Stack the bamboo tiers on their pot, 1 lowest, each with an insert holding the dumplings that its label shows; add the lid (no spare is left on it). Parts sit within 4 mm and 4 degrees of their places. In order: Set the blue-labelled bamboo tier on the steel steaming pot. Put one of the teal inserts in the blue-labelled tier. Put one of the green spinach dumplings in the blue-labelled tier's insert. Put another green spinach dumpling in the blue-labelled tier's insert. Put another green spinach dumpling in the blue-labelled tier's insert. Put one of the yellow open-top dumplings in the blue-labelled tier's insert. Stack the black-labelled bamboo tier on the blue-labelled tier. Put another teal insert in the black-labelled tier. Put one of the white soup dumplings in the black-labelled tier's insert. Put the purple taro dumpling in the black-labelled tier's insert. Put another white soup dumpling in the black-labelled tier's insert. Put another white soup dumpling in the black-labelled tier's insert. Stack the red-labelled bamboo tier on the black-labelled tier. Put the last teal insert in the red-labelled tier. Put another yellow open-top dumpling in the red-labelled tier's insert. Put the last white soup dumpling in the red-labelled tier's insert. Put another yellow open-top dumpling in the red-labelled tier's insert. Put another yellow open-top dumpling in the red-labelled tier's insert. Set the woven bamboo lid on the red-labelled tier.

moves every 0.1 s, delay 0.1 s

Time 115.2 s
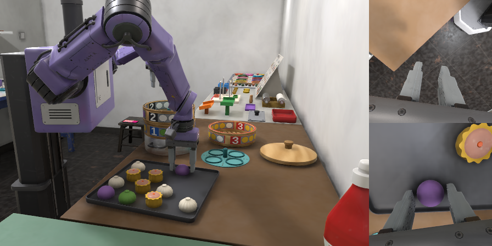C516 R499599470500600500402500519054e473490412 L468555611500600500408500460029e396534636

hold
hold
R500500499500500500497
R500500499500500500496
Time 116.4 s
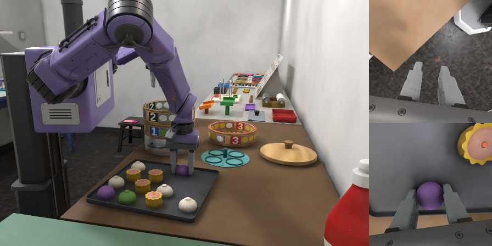C516 R500601470500600500402500519042e473490413 L468555611500600500408500460029e396534636

R500499500e500502497
R500493500
R500485500500500500497
R500471500500500500496
R499458501
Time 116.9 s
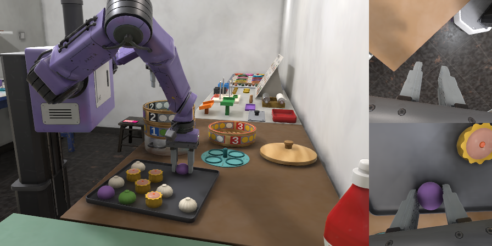C516 R500599470500600500402500519040e472490412 L468555611500600500408500460029e396534636

R497446506500501500500e477478491
R494440512500503500500e477476496
R490440522500506500500e480474505
R487443530500508501500e482472515
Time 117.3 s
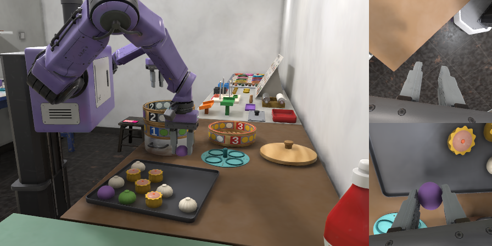C516 R499582472501600500402501521038e465483409 L468555611500600500408500460029e396534636

R483449538500511501500e485472524
R481453543500512501500e487472530
R479459547500513500500e489473536
R477463550500514500500e490475539
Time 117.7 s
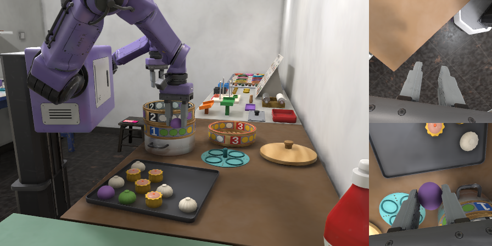C516 R494564483500600500405500532038e459473416 L468555611500600500408500460029e396534636

R476469553500515500500e490479544
R475475556500516501500
R474483558500516501500
R474490559501516500500
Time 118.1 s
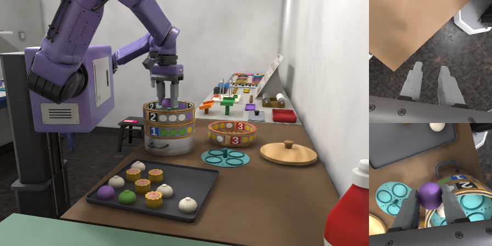C516 R486552501501600499412501547038e456465430 L468555611500600500408500460029e396534636

R475500556501516500500
R478508550501515500500
R484512538501511500500e499502537
R490512526501507500500
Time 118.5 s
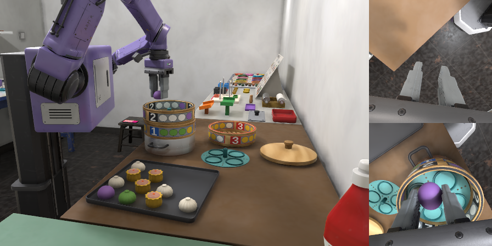C516 R477551520500600499422501563038e452461448 L468555611500600500408500460029e396534636

R495508513
hold
hold
hold
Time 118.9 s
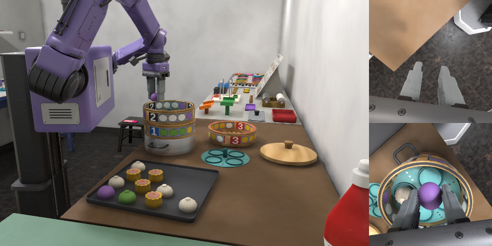C516 R475554527500600500427501568038e452462455 L468555611500600500408500460029e396534636

hold
R501511500
R502522500
R501531499
